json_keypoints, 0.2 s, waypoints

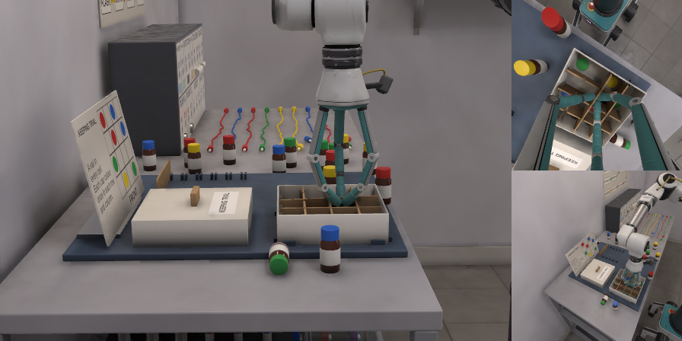R 395 194 60, 0 1 -100, -8 100 1, 5, tips 0 -10 199, 6 5 200, -7 5 200. Base. Camera 412 1347 403, 10 -96 -25, -100 -9 -2
{"arm": {"points": [395.3, 192.5, 179.5, 396.4, 181.3, 59.4, 394.3, 206.1, 59.7], "thumb": [0.0, -10.1, 199.4], "index": [5.7, 5.3, 199.8], "middle": [-6.9, 5.2, 199.5]}, "base": [0.0, 0.0, 0.000]}

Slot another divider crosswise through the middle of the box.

{"arm": {"points": [394.8, 193.2, 190.8, 396.3, 175.7, 70.6, 393.2, 213.2, 71.0], "thumb": [0.0, -17.1, 199.4], "index": [13.7, 8.3, 199.8], "middle": [-12.9, 8.2, 199.5]}}
